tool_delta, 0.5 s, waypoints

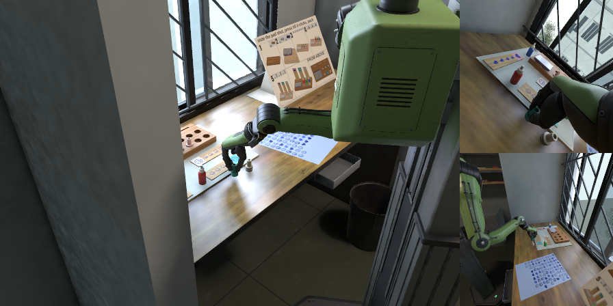R 0 758 1032, 0 100 0, -85 0 52, 5, tips 15 34 124, 24 55 126, 6 55 125, -10 41 57. Base. Camera 1552, -1 57 82, 100 2 0

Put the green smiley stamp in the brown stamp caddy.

R467578476499499527495t502516495i498490496m499493497r500502498 B500500500
